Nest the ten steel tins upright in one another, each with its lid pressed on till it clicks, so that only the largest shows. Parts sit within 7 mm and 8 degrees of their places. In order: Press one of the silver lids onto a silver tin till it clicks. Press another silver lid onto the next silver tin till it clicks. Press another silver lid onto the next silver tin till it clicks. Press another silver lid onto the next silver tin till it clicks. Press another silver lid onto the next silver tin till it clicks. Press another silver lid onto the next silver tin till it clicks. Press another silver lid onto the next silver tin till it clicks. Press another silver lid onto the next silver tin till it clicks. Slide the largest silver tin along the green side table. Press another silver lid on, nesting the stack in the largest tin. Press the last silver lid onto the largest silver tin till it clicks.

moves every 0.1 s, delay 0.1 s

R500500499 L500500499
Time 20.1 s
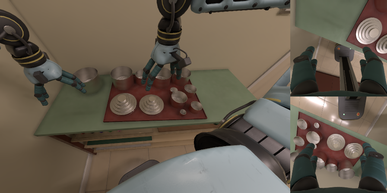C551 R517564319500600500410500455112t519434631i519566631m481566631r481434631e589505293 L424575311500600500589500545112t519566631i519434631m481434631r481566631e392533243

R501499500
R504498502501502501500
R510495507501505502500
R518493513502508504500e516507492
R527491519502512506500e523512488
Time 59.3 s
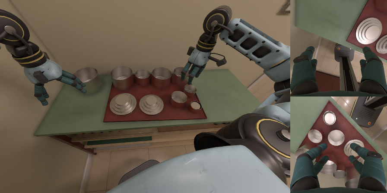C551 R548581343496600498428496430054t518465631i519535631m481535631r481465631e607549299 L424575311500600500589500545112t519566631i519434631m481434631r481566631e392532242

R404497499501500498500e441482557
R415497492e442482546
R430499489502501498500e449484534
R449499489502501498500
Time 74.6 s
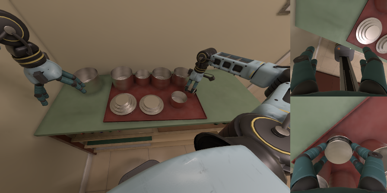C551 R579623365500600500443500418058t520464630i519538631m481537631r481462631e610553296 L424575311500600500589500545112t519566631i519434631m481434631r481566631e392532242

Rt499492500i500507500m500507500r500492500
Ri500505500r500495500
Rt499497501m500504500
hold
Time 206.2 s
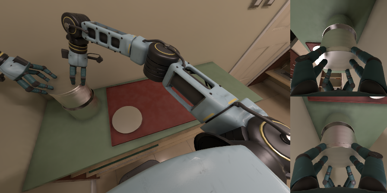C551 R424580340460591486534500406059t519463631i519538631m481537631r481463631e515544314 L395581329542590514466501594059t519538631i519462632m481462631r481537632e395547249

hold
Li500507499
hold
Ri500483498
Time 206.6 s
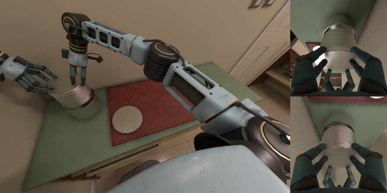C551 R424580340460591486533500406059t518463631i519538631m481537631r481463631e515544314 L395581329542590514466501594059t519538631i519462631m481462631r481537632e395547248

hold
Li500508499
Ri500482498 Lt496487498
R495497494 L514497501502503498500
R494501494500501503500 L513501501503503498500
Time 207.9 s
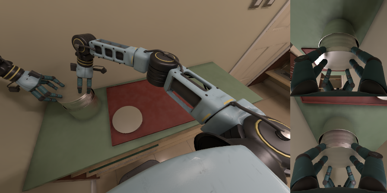C551 R424598340460591487533501406059t518462631i519538631m481537631r481463631e517553316 L394599329542590516466499594059t519538631i519462631m481462631r481537632e393555246

R494529494 L514529501
R494520494 L514521501
R494510494i500481498 L514511501
hold
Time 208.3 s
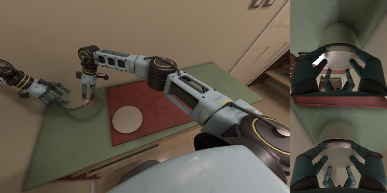C551 R424607340460591487533501406059t518462631i519538631m481537631r481463631e517557315 L394607329542590516466499594059t519538631i519462631m481462631r481537632e393559246

R495498493t499504500 Lt496486498
hold
L514496501
Li500510499
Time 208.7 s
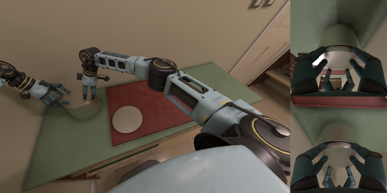C551 R424608339460591487533501406059t519462631i519538631m481537631r481463631e517558316 L394608329542590516466499594059t518537631i519462631m481462631r481537632e393559246

R495495495 L512496501t497486498
R500495499499502503500i500480497 L503495498502501498500
R505495503499504503500 L494495495502499498500
R508495505 L489495494
R509494506t499504500 L488494493
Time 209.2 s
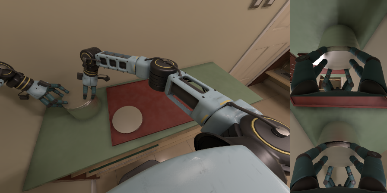C551 R424607341458590488531502405044t518465631i519525630m481537631r481463631e519558317 L392608329543589517465499594042t516527630i519469631m481462631r481537632e393559246

R508488504t501499500i500503500 L489488494t501504500i500497500
R506480504t501497500i500514502 L492480497t502511501i500493500
R504478502i500516502 L496478498t503511502i500492501
R503481500 L499481498500500500500t502507501
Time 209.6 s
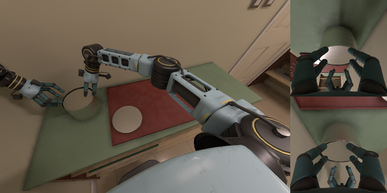C551 R426604342457590488530501405048t518464631i519529630m481537631r481463631e520557318 L389604328543588517465498594049t517532630i519467631m481462631r481537632e392558246

L502488498
Ri500503500
R502498499
hold
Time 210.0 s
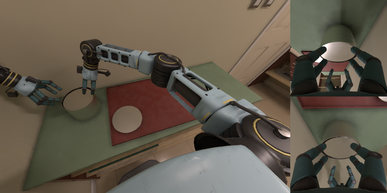C551 R426600342457590488530501405057t518463631i519537631m481537631r481463631e520555318 L389600328543588517465499594057t519537631i519463631m481462631r481537632e392556246

hold
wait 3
R503499499 L503499499
R504499499
hold
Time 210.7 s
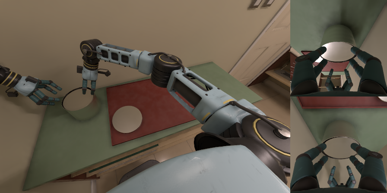C551 R426600342457590488530501405058t518463631i519537631m481537631r481463631e521555319 L389600328543588517465499594057t519537631i519463631m481462631r481537632e392556246

hold
hold
hold
R506494500500497500500t500489500i500511500m500510500r500489500 L509494495500497500500t500511500i500489500m500490500r500511500
R512490500500494500500t500484500i500516500m500516500r500484500 L517489491500494500500t500516500i500484500m500485500r500516500
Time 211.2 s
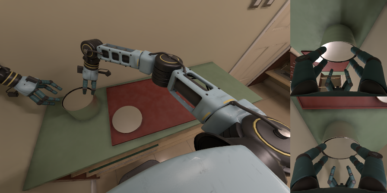C551 R426600342457590488530501405058t518463631i519537631m481537631r481463631e521555319 L389600328543588517465499594058t519537631i519463631m481462631r481537632e392556246

R521489500500489500500 L529489484500489500500
R528492499500484500500 L539492479500484500500r500508499
R534497499500480500500 L549497475500480500500
R498500498500501500500 L501500499500500500500
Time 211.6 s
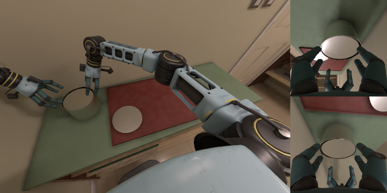C551 R432597342459590483541502409088t518448631i519552631m481552631r481448631e525555321 L394597325541589521457498590088t519552631i519448631m481448631r481552631e386557238

hold
hold
L501499498
R500499499
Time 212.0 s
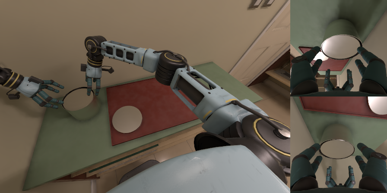C551 R431598342459590484539501408089t518447631i519552631m481553631r481448631e524554320 L395598325541589521458498591089t519553631i519447631m481448631r481553631e387557238

R502499499t500497500i500504500m500503500r500496500 L501499499t500504500i500496500m500496500r500503500
R509498501t500487500i500513500m500513500r500487500 L509498501t500513500i500487500m500487500r500513500
R519497503 L519497504
R534496506500501500500m500509500 L534496507500501500500
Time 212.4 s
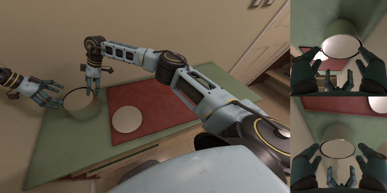C551 R432597343459590484538502408105t518439632i519560631m481560631r481440631e526554322 L396598325541589521458498591105t519561631i519440632m481440631r481560631e387557239

R547497507 L547497510r500503500
R559498506500502500500 L560498510500502500500
R567500503499502500500 L568499509500503500500
R571503498499503500500 L571502505500504500500
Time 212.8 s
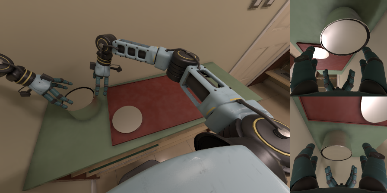C551 R446597345458590486536502407112t518434631i519566631m481566631r481435631e544555326 L411597328541589520459498591112t519566631i519434631m481435631r481565631e389557241

R572506492499504500500 L573505501500505500500
R570510484499504500500 L571509495500506499500
R568514476499505500500 L570513488499507499500
R561519466499506500500 L564518480499508499500
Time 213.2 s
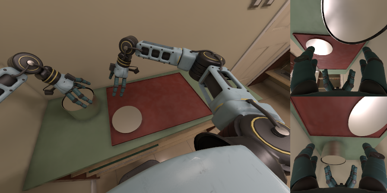C551 R468599342457589487532502405112t518434631i519566631m481566631r481434631e567558325 L433599329542589518464498593112t519566631i519434631m481435631r481565631e392559245

R554525458499507500500 L557523473499509499500
R544531451498508499500 L549530467500510500500
R536537449498508499500 L541536464500510500500
R527539454498507500500 L532538467499509500500
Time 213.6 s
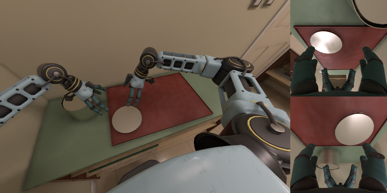C551 R484607330455589491524502403112t518434631i519566631m481566631r481434631e585560318 L451607321543589513473499596112t519566631i519434631m481435631r481565631e392564245

R519539462498505500500 L524538473499507499500
R512533474 L515532483499505499500
R507526485 L508526489
R503517492 L503517494
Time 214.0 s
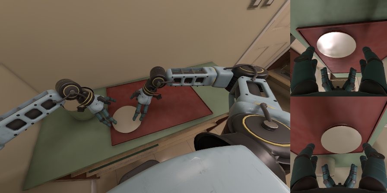C551 R490619319455589492519500402112t518434631i519566631m481566631r481434631e591563314 L459619313544589509481500598112t519566631i519434631m481435631r481565631e392569244

R502509496 L501509497
hold
hold
hold
